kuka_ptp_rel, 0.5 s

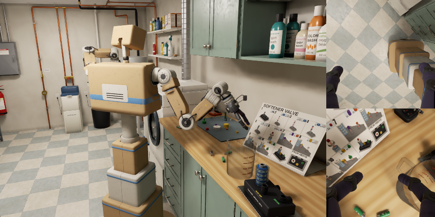R joints -8 25 86 120 24 -108 74, 13 -749 217, 3 -61 -79, -100 -5 0, 61, tips 0 -39 146, 0 38 147. L joints 132 48 -122 106 -84 26 -129, 366 367 276, 0 0 -100, 0 -100 0, 126, tips 0 75 146, 0 -74 147. Torso joints 617. Base. Camera -1264 -928 642, 85 45 -26, 46 -89 -2

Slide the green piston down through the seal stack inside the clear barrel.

R: PTP_REL {A1 0.04, A2 0.01, A3 0.08, A4 -0.04, A5 0.02, A6 0.01, A7 -0.12}
L: PTP_REL {A1 0.05, A2 0.04, A3 0.03, A4 0.13, A5 -0.02, A6 0.00, A7 0.09}
SET_base({forward 43.4, left 43.6, turn_left 17.30})
